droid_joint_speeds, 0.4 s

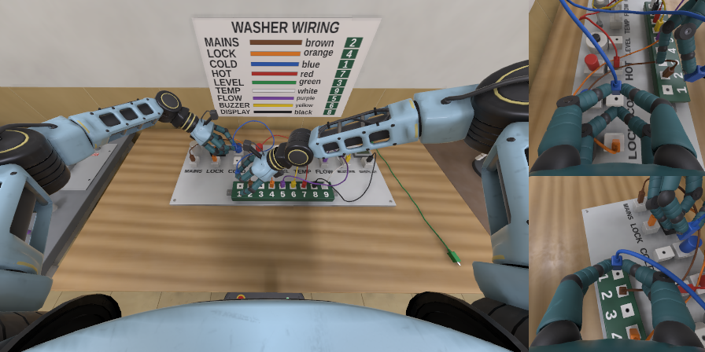R joints 109 24 -127 108 103 -14 87, 454 62 106, 16 66 -73, 97 -25 -2, 8, tips 18 -12 131, 19 12 131, -19 45 131, -19 -51 133. L joints 89 39 -106 66 141 -61 9, 577 125 108, -1 -69 -72, -100 1 0, 7, tips 19 10 131, 19 -13 130, -19 -4 130, -19 5 130. Torso joints 670. Base. Camera 128 0 560, 58 0 -81, -1 -100 0

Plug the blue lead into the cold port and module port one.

[-0.17, -0.13, -0.15, -0.12, -0.46, 0.21, 0.34, 1.00, 0.000, 0.000, 0.000, 0.000, 0.000, 0.000, 0.000, 0.000, 0.000, 0.000, 0.000, 0.000, -0.20, -0.09, 0.01, -0.17, 0.02, 0.05, -0.16, 1.00, 0.000, 0.000, 0.000, 0.000, 0.000, 0.000, 0.000, 0.000, 0.000, 0.000, 0.000, 0.000, 0.001, 0.000, 0.000, 0.000]
